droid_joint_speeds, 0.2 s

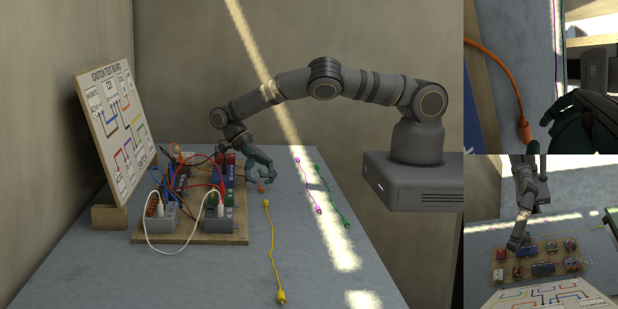R joints -11 72 -43 62 47 107 125, 467 -22 23, -1 59 -81, -98 -16 -10, 12, tips 14 22 90, 14 57 92, 5 37 62. Torso joints 521. Base. Camera 536 1353 470, 1 -97 -26, -100 -1 1

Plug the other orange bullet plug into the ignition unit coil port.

[0.00, 0.06, 0.02, -0.01, 0.03, -0.09, 0.04, 0.84, 0.000, 0.000, 0.000, 0.000, 0.000, 0.000, 0.000, 0.000, 0.000, 0.000, 0.000, 0.000, 0.00]
